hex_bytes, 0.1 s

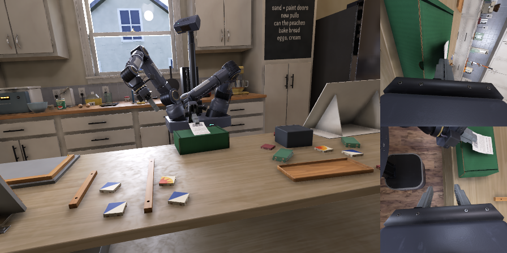R -186 141 1071, 54 84 0, 22 -14 -97, 50. L 21 212 989, 20 42 -89, 10 -91 -41, 0. Base. Camera 1142, -1 22 97, 100 6 0

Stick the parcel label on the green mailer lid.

8008008008008008008BC7FD7D5805800800800E3A800800800
